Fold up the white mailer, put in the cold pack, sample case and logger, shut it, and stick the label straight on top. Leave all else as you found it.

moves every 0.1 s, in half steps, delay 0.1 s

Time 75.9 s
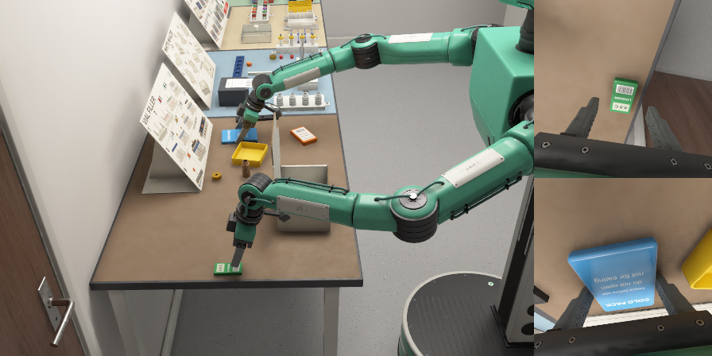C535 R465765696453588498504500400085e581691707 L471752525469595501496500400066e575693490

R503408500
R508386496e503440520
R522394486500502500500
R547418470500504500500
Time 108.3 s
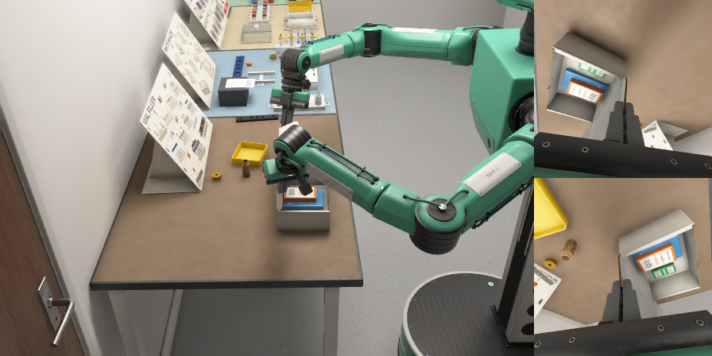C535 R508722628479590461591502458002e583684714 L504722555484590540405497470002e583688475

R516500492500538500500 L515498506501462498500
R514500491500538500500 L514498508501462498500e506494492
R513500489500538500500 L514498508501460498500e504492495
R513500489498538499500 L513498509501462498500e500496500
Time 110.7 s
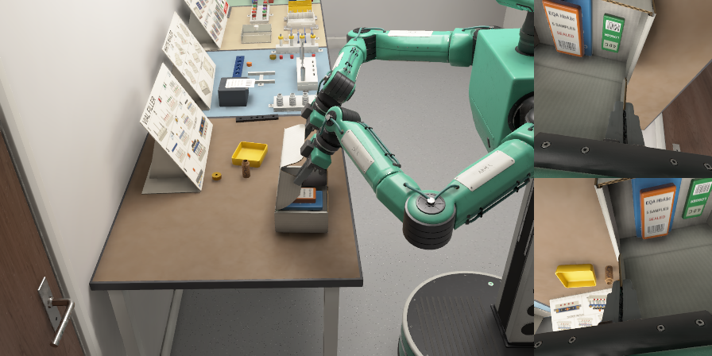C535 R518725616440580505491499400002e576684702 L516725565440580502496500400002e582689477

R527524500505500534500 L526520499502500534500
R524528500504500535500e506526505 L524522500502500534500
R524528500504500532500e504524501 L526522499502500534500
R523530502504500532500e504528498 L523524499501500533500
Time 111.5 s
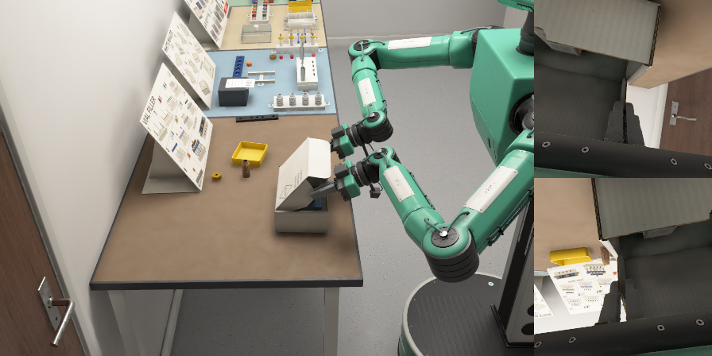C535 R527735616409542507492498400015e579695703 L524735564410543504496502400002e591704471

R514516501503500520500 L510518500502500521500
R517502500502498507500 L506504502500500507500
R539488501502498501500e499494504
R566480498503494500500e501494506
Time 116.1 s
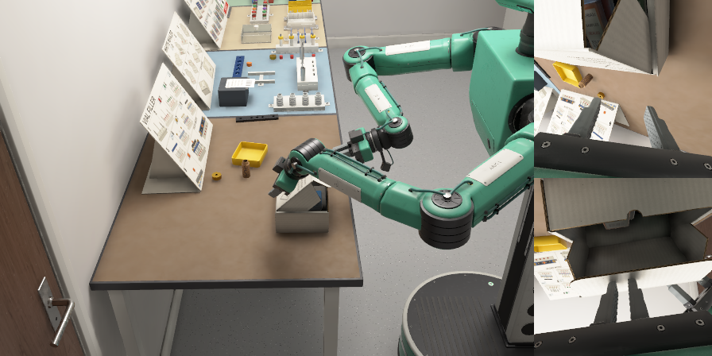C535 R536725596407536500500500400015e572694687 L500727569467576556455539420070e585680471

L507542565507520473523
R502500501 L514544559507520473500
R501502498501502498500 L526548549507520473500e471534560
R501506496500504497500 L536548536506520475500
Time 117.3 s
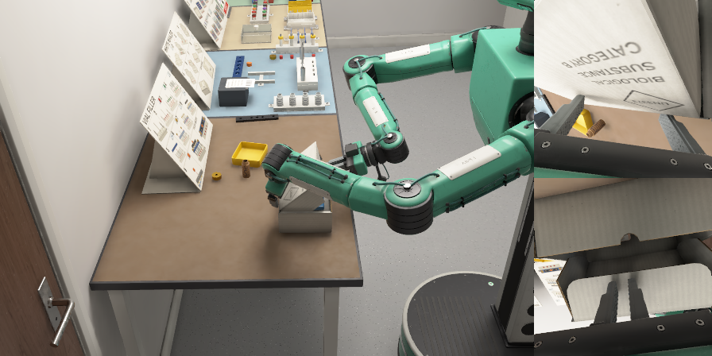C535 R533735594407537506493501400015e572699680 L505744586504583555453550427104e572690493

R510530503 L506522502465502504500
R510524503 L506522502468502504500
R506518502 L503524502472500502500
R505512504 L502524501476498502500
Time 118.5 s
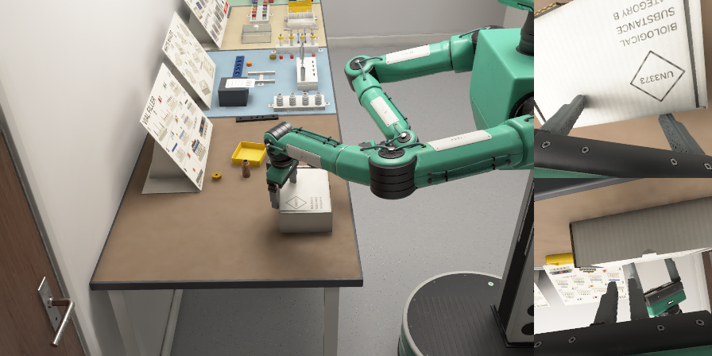C535 R544738600407537506494500400015e574702685 L505749586502599516451515414103e565679509

R491494543511496498515 L496474502493492502500
R479488586522490496500e516448591 L494442501490484503460
R478482605527486497500e525434605 L505430489489476502460
R480482602527486497500e534438599 L524444470489470502460
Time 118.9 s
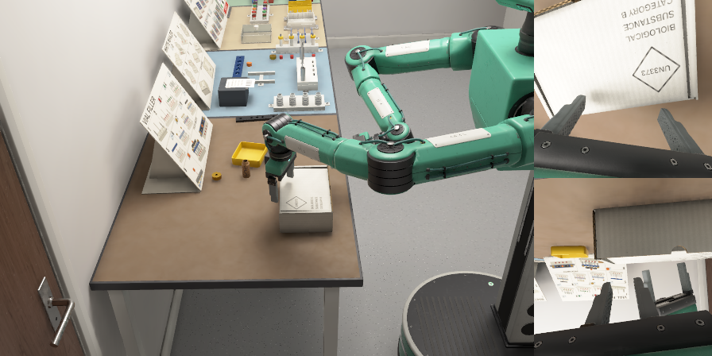C535 R540736615408538505500514401030e577693700 L505741585501599511460511409079e565672509

R478484598527488497500e541438597 L534456453488468499460
R475484598527488497500e548440590 L538464448488466499475
R476486601528488496500e557444591 L537468450488466499500
R476486601528488496500e562448582 L535470456490470497500
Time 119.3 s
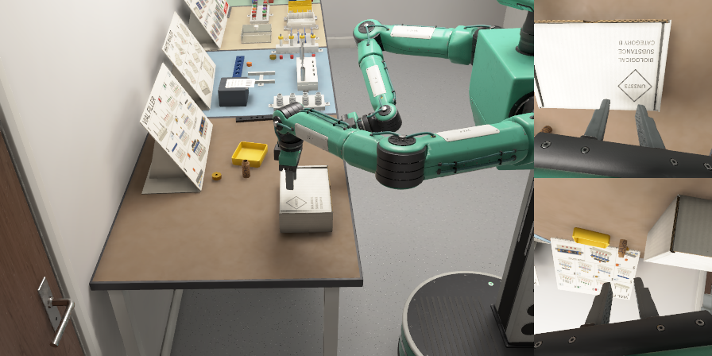C535 R534733636408539504510534406030e588680721 L512733574499600503485502401036e569665500

R479484601527488497500e565450577 L524480473494482498500
R480484599527488497500e569458568 L510492490498494499500
R477486602528488496500e574464564 L504500498
R476484601528488496500e575468557
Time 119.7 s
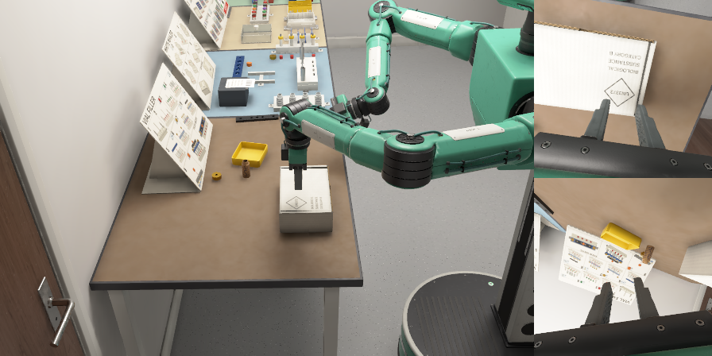C535 R530730655408540503519550415030e599672734 L515730571500600500493500400036e570663497

R477484600527488497500e574472551
R478484598527488497500e576492548
R477486600530488497500e577502547
R474490600530488497500e568510535
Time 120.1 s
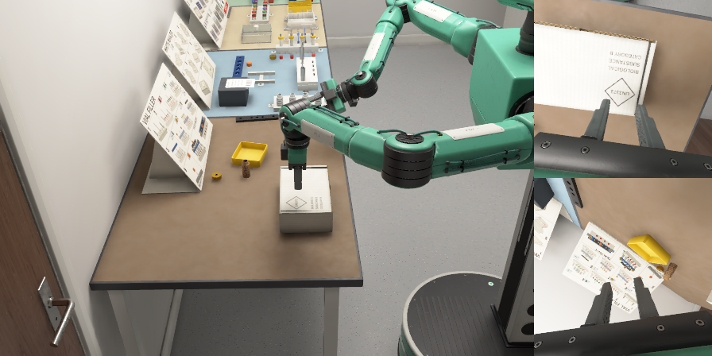C535 R524728680409542503529568432030e621668749 L515730571500600500493500400036e570663497

R473490599527488497500e562508528 Le497496508
R474494597527488497500e552500523
R471496598527486497500e543502516
R471500598528486496500e533506512
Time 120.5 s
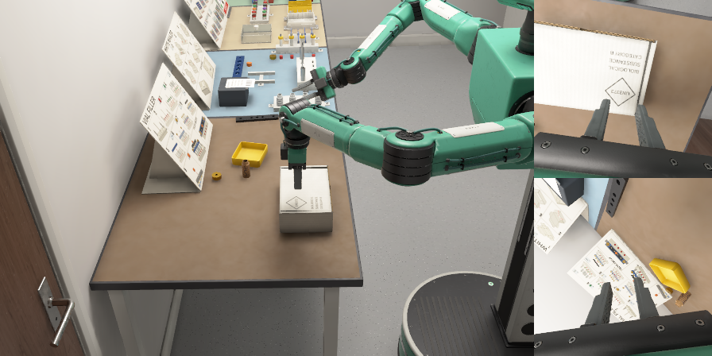C535 R517727702410543503536579451030e633668754 L515730571500600500493500400036e570662497

R469500594527488497500e520502507
R469500594528488498500e506500502
R469506594530488497500e500502500
R468504595527488497500e494500498
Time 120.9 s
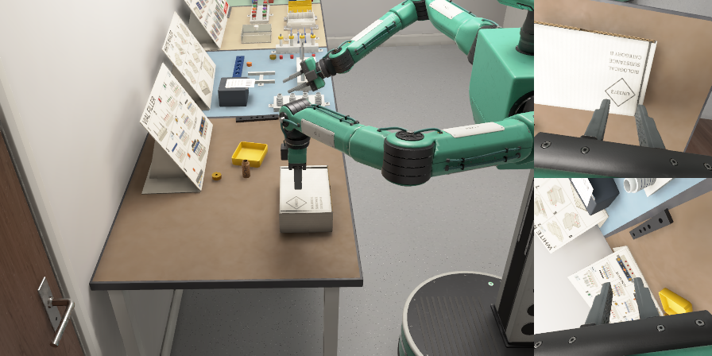C535 R509728723410544503542587472030e638669756 L515730571500600500493500400036e570662497

R469502594527488497500e488498496
R469500594527488497500e480490493
R469502596524490498500
R467500592518492499500
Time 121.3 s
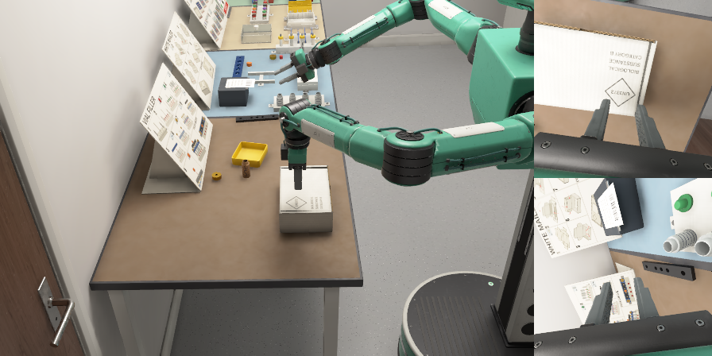C535 R502730744411545503545589493030e635667755 L515730571500600500493500400036e570662497

R466504594510496500500
R464512590504500501500
R461534578
R459548559
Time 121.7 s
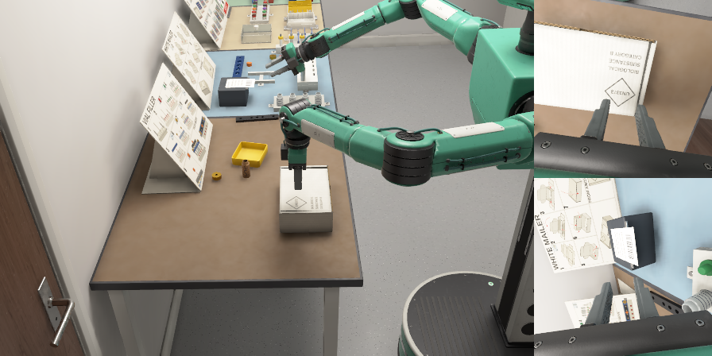C535 R494733762411545503545589498030e628666752 L515730571500600500493500400036e570662497

R476536530
R495512506
hold
hold
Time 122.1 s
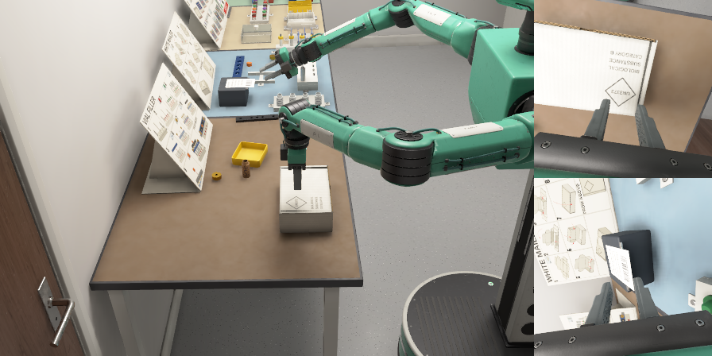C535 R489740768411545504545589498030e620672749 L515730571500600500493500400036e570662497

hold
hold
R501498496 L500500497
R501496496 L501500496
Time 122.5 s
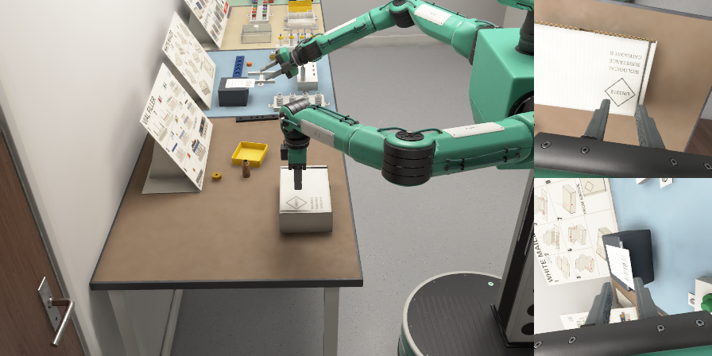C535 R489740768411545504545589498030e620672749 L515730571500600500493500400036e570662497

R501496496
hold
hold
R476516502
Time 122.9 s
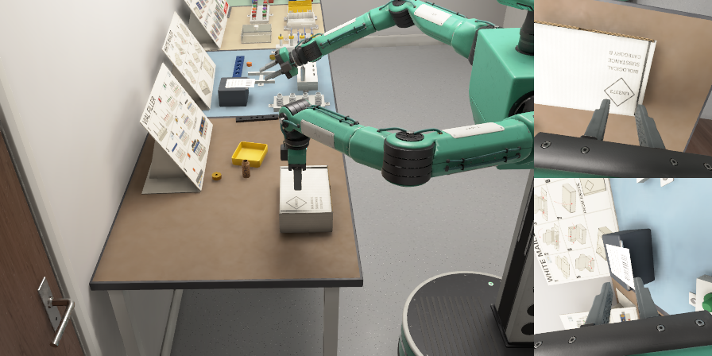C535 R489739768411545504545589498030e620672748 L515730571500600500493500400036e570662497

R452534505
R444536502500502500500
R456522500
R477506498
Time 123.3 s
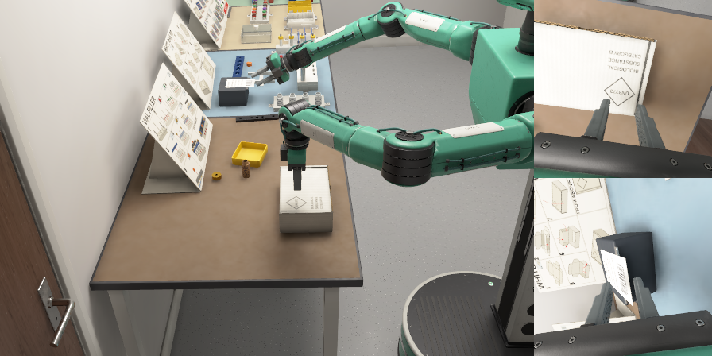C535 R478747769411546504546589497030e607679740 L514731571500600500493500400036e570662497

R497494498502500501470
hold
R504492498
hold
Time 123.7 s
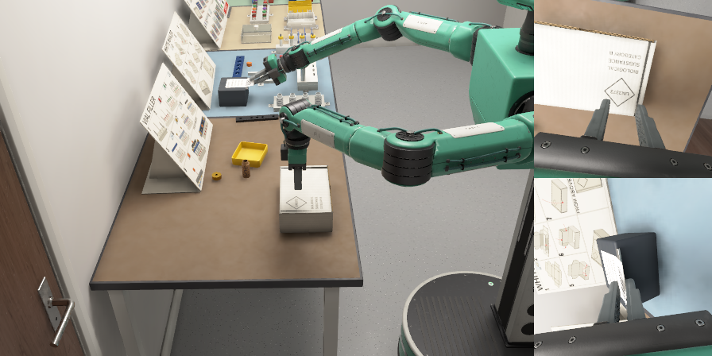C535 R478747769411545505545589498002e606680739 L515730571500600500493500400036e570662497

hold
hold
hold
R505486496
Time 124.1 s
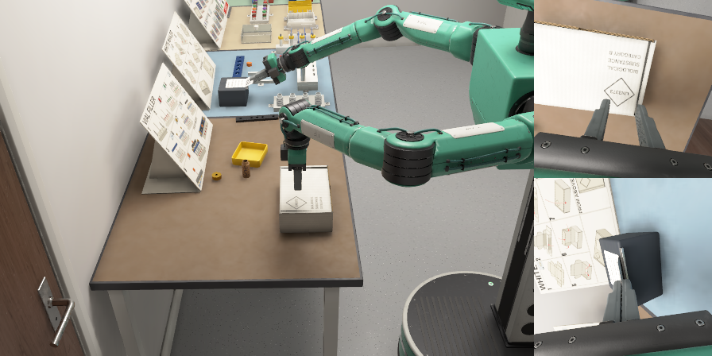C535 R477746769411544505544590497000e606680739 L515730571500600500493500400036e570662497

R505462496
R509426491 L502498497
R517408483
R530428455
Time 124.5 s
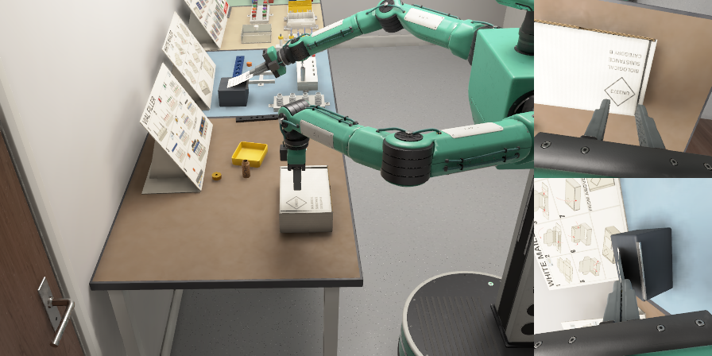C535 R479733768411545505545589498000e609668742 L515731571500600500493500400036e570662497

R540464425
R542490409
R541498403
R542500402500500503500
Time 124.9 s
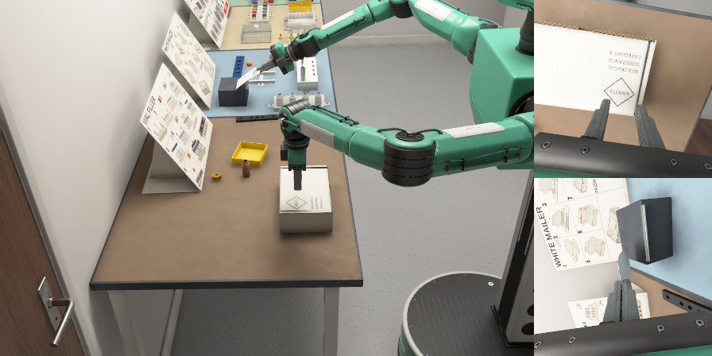C535 R486729752411545505545589498000e618662747 L515730571500600500493500400036e570662497

R543498400499500504500
R541496403499498504500
R541496403499498504500
R542498402499498504500
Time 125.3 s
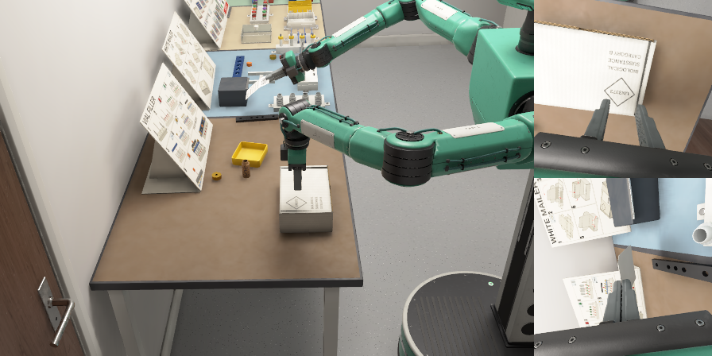C535 R495728731410542505542591498000e626667751 L515730571500600500493500400036e570662497

R542498402499498504500e500506500
R542496402501500506500
R539494402
R542498402500498503500
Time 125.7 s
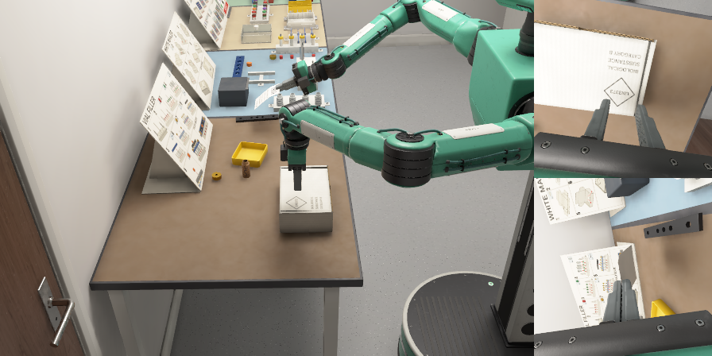C535 R504727710408539505539592498000e628669752 L515731571500600500493500400036e570662497

R541496403501498506500
R539498402e461508482
R535498402499500504500e452500477
R530500398501498506500
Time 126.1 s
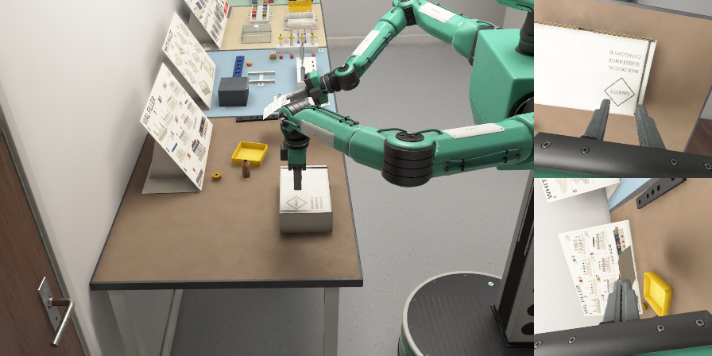C535 R513727690407537504536593498000e623671750 L515730571500600500493500400036e570662497

R524502396
R521504394500500503500
R518504394499500504500e421514445
R517504396501500506500e420512439
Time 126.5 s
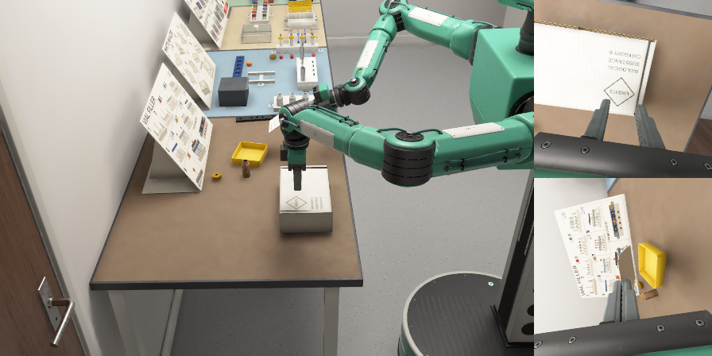C535 R518728668406534504534594498000e610673743 L515731571500600500493500400036e570662497

R518504397501498506500e426518436
R519502395501498506500e427522430
R518502397501500506500e428520423
R518504397e431524415
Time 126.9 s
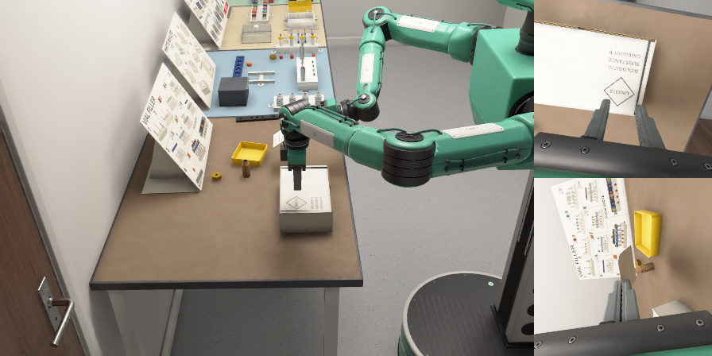C535 R522729643405530504530596499000e590678724 L515730571500600500493500400036e570662497

R518504394499500504500e436526414
R518504397501498506500e443524409
R519502395501498506500e448524405
R520504398e456530401
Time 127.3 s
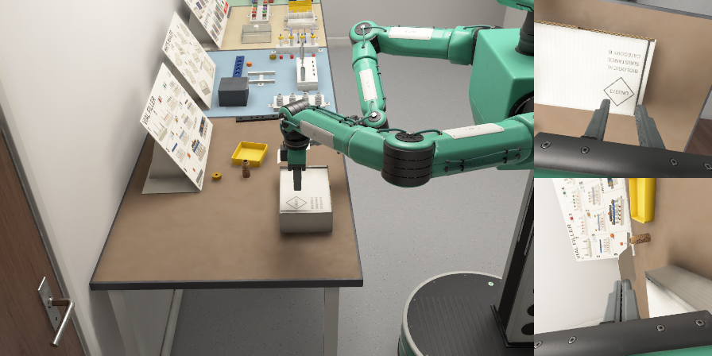C535 R525730623404527503527596499000e580682710 L515731571500600500493500400036e570662497

R520504398e463530398
R520506398e469528400
R518504404e475522405
R512500442
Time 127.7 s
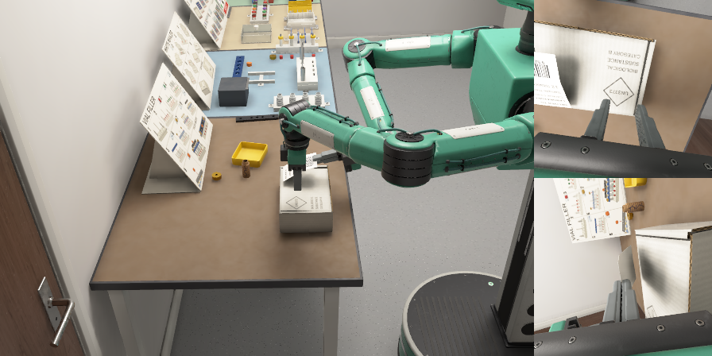C535 R529732598404526504526596499000e570689683 L515731570500600500493500400036e570662497

hold
R502498504
hold
hold
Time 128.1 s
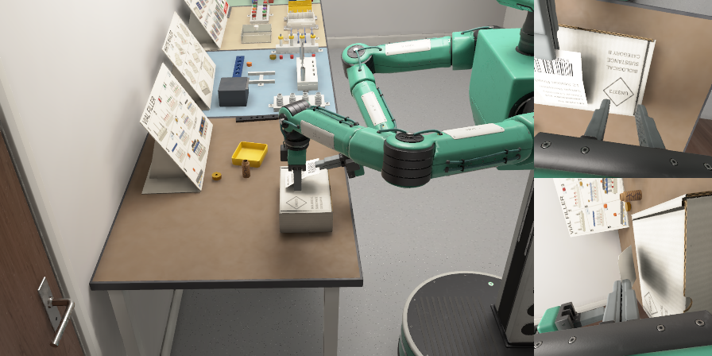C535 R529732596404526503526596499000e570689681 L515731571500600500493500400036e570662497

hold
R503498502
hold
hold
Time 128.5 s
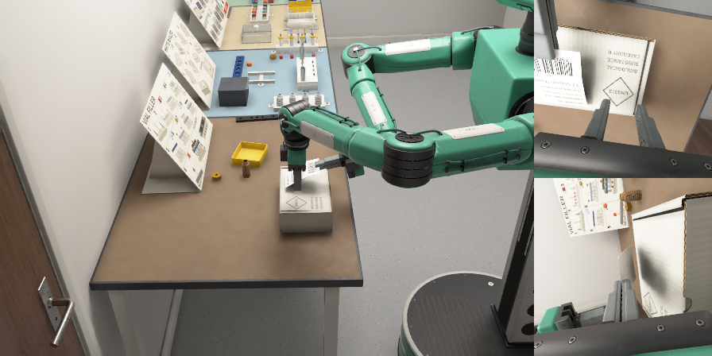C535 R529732596404526503526596499000e570689681 L515731570500600500493500400036e570662497

hold
hold
R500510503499502502500
R499520504500504503500
R499522504
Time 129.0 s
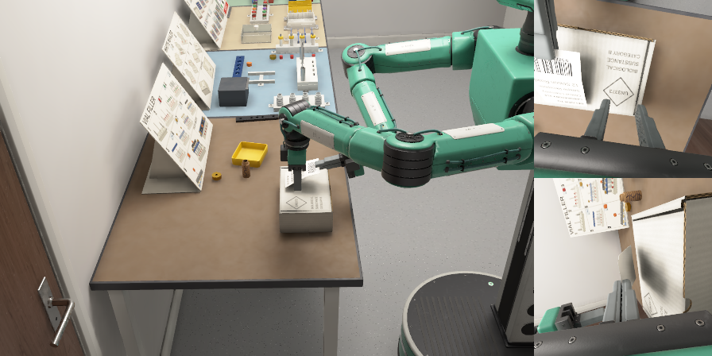C535 R529734596403526504526597499000e570691680 L515731570500600500493500400036e570662497

R502518501500500500500
R504518501
R507518500 L501498508
R509520501 L497500548
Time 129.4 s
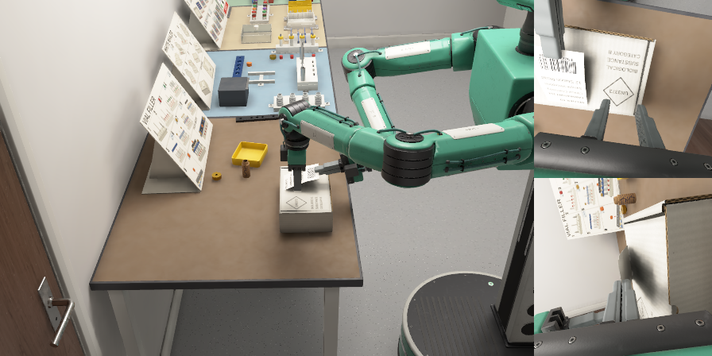C535 R529738596403526505526597499000e571694680 L515731571500600500493500400036e570662497

R509522501 L492504589
R506520505 L488510608
R505516504 L489520606
R504512501 L495550571e482528576
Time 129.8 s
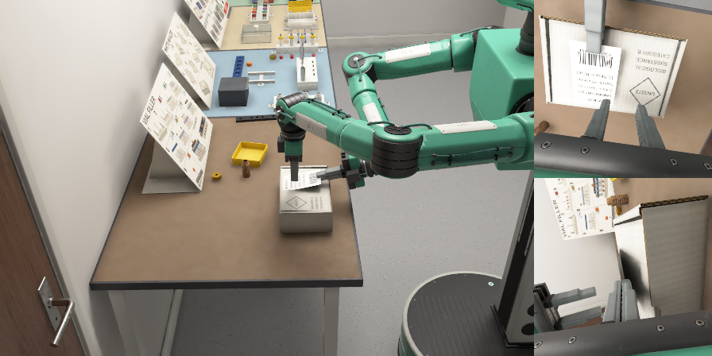C535 R530742596403526505526597499000e571697679 L513732586500600500493500400036e565664511

R504508498e500500497 L501578533
L503566510
R502498497 L503536500
L504518498
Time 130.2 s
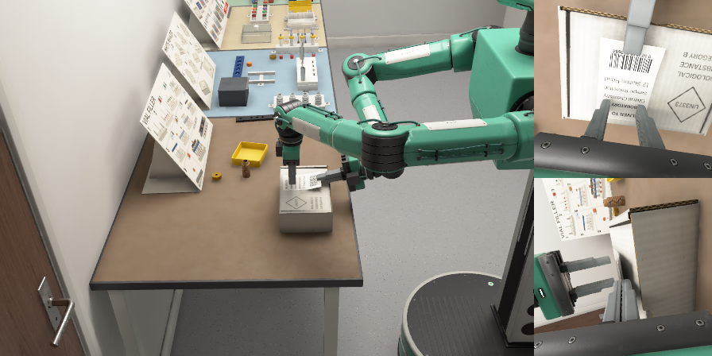C535 R531745596403526505526597499000e571697679 L512746596500600500493500400036e563671521

L503512500
L503508500
hold
hold
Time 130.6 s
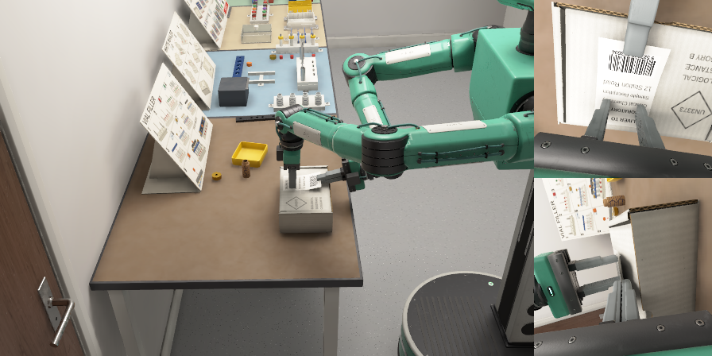C535 R531745596403526505526597499000e571697679 L512747596500600500493500400035e563672521

R503496500500500500513
R504494501
R512494501
R521492498
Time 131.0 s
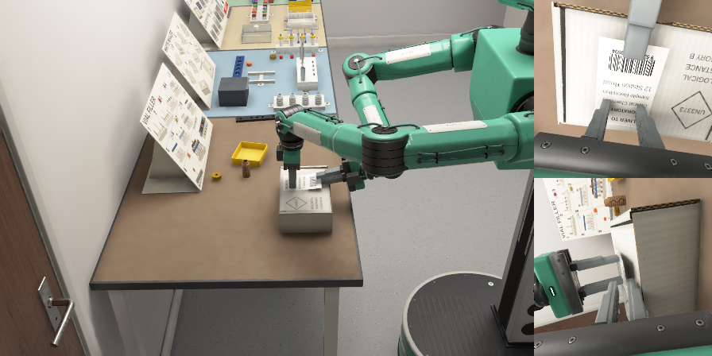C535 R531744596403525505525597499013e571697679 L512747596500600500493500400035e563672521

R537488497
R550482502501498498500
R534476528504488488500e503468547
R510468557506480478500e512436595 L503506500
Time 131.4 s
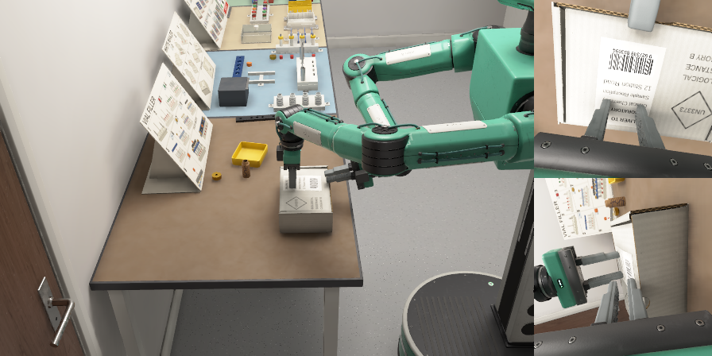C535 R538742596404526504526597499013e571697679 L512747596499600500493500400035e563672521

R499466573507476473500e526424623 L502498501
R499468573506474472500e541426624 L506492499
R499468573506474472500e554424623 L528492498
R501468573507474473500 L548496498
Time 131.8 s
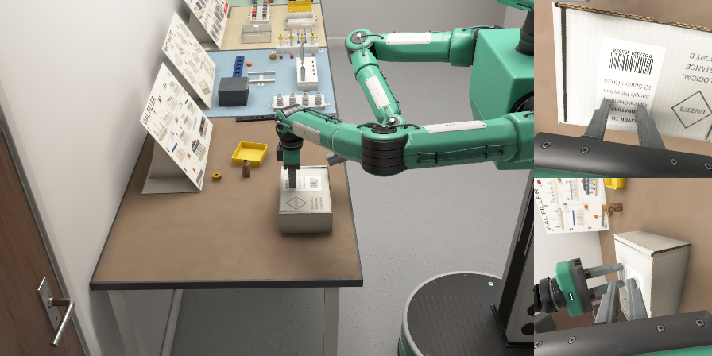C535 R539734612412546487545589512013e580678709 L512747596500600500493500400036e563671519

R503466571506474475500 L537506497
R501466570507474473540e578422597 L517514497
R495462571507474473540e579418578 L502502497
R495460568506474472540 L507490498
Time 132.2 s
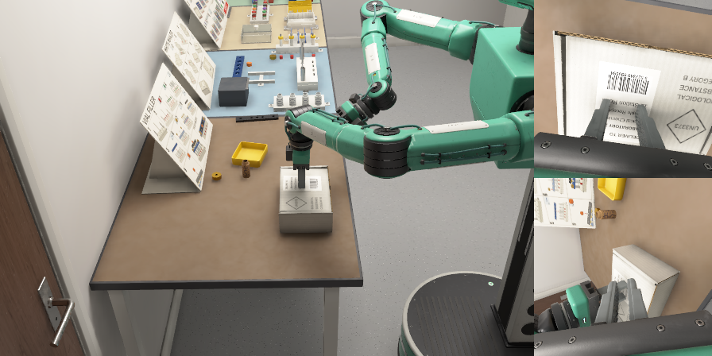C535 R539728626424561476556579525019e592666726 L518747596499600500493500400036e563671517

R498458568506474472540 L527490497
R501458563506476475540 L547496497
R503470537503484485532 L537508497
L514512498
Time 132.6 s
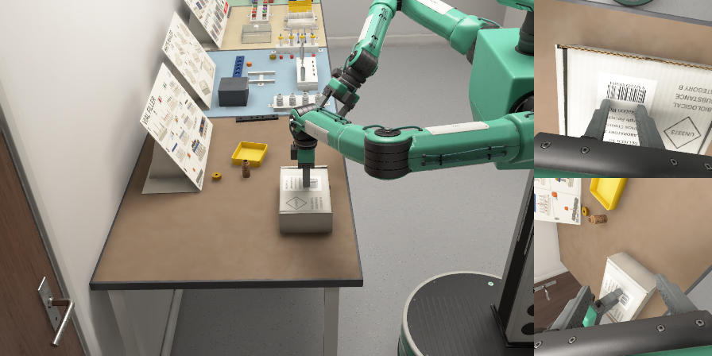C535 R538720640443575466564566540096e609651738 L524747596500600500493500400036e564670515

L502502497
R500502497 L505490496
L525490496
L547496497
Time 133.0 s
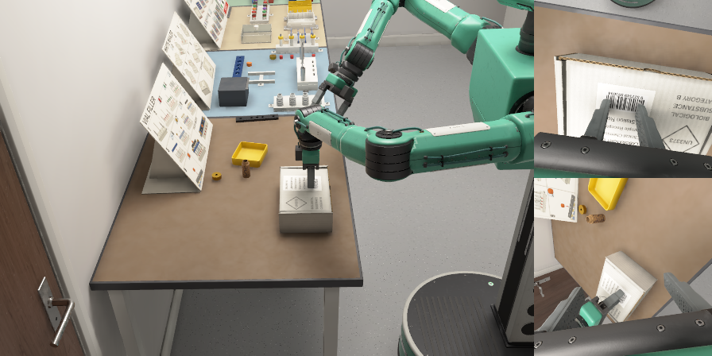C535 R538719642446576465564565541110e610650739 L526747596500600500493500400036e564670513

L537506497e501500496
L514514498e498504506
hold
L501500498
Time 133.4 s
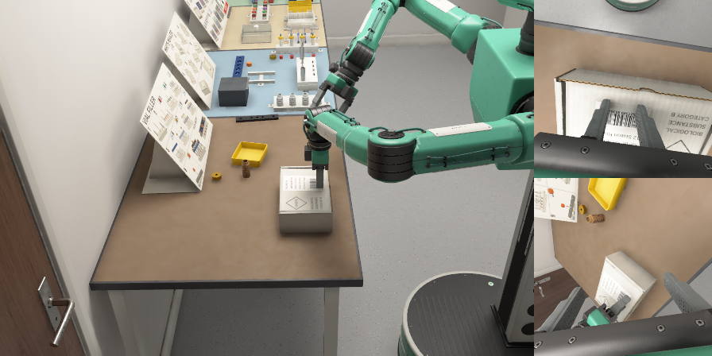C535 R538718642446576465564565542110e610650739 L532748595500600500493500400036e565670512

L502462494
L501422481
L504414451
L503432421e525466432
